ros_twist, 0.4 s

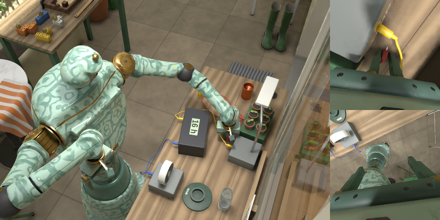R 300 -198 405, 0 0 -100, 0 -100 0, 110. L 528 429 20, 7 5 -100, -90 -42 -9, 21. Base. Camera 821 -502 1511, -36 48 -80, 82 57 -2

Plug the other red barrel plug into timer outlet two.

right_twist: {linear: {x: 0.000, y: 0.000, z: 0.000}, angular: {x: 0.00, y: 0.00, z: 0.00}}
right_gripper: {position: 0.110}
left_twist: {linear: {x: 0.001, y: 0.001, z: -0.011}, angular: {x: 0.00, y: 0.00, z: 0.00}}
left_gripper: {position: 0.021}
cmd_vel: {linear: {x: 0.000, y: 0.000}, angular: {z: 0.000}}
